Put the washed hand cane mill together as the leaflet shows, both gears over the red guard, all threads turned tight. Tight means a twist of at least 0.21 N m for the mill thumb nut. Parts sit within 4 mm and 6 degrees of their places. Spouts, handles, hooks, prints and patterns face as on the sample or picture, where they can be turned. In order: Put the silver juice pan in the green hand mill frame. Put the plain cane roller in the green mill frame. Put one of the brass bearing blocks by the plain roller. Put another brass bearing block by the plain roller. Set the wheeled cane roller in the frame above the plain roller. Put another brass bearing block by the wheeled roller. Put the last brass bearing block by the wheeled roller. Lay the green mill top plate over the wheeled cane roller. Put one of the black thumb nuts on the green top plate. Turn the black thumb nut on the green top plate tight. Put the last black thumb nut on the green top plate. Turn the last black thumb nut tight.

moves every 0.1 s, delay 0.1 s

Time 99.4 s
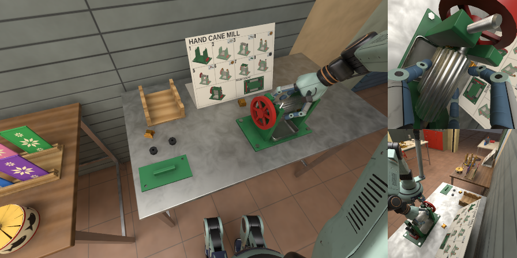C555 R581615362458590514467470589078t500447647i535526646m463525646e569522284

R499503500501500500500m498499500
R499503499i502499500
R499502499
Ri503499500
hold
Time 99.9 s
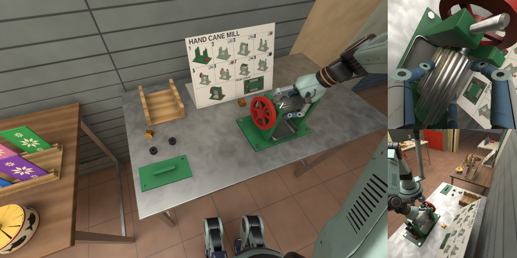C555 R580616362458589515467470589076t500453647i538524647m460524646e569522283

R499499499i504499500
R499497498
R500492497i505499500
R500487495
R500488496
R499493498i506500500
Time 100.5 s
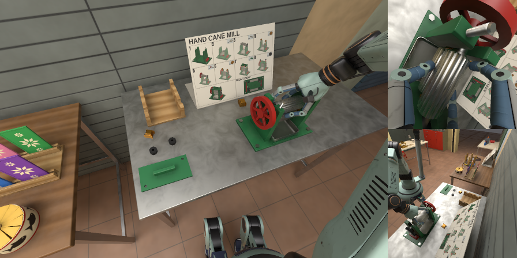C555 R581613360458589515467470589076t500453647i539522646m460524646e568521281

R499498499
hold
Ri504501500
R499496500
R499488500
R500480500
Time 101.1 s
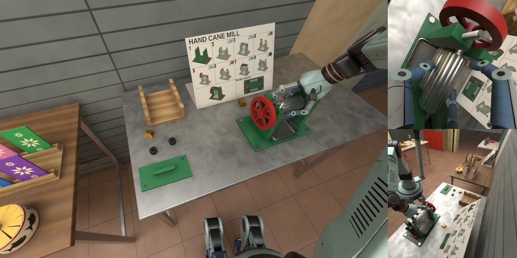C555 R581610360458589515467470589077t500453647i541523646m460524646e567520280

R500475499
R500476500i500501500
R500480500i497500500
R500487500
hold
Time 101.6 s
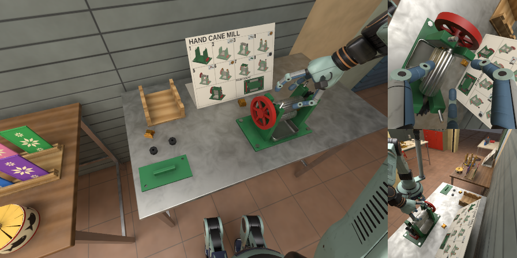C555 R581599360458590515467470589078t500453647i542523646m460524646e566518277

hold
hold
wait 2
R500501501
hold
hold
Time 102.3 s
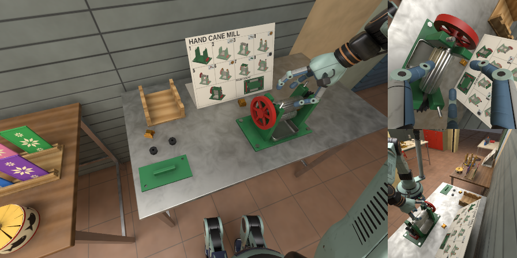C555 R581598360458589515467470589077t500453647i541523647m460524646e566518278

hold
Rt500498501i501501501m498501501
Rt500490502i508505502m490505502
Rt500479502i519511502m480511502
Rt500474500i525515500m474514500
Rt500478499i521513498m479512498
Rt500487498
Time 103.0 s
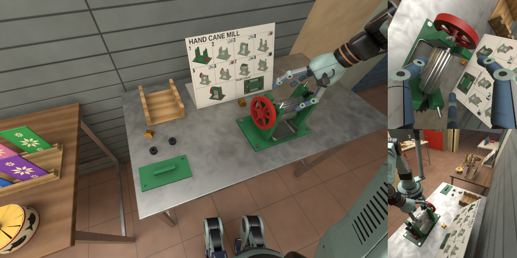C555 R581598360458589515467470589129t500428649i563536649m437537649e566518278

Rt500492497i505503498
Rt500495498
Rt500498500
R499493500t500513501i490494500m510494500
R497481499t500514500
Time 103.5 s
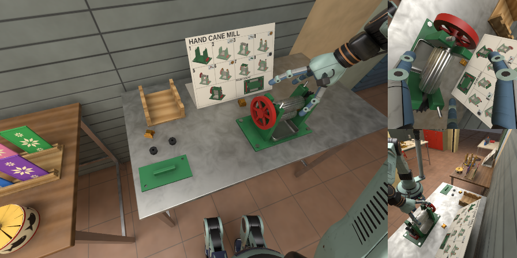C555 R581598360458589515467470589142t500418647i570541647m430540647e566518277

R487472498499501499500t500510499i491494500m508495499
R473470497498503499500t500506499i491494499m508495499
R459478497497504498500t500506500i491494500m509495500
R450492496496505497500t500506500i490494500m510495500
R447505495495506496500t500506500i489494500m510494500
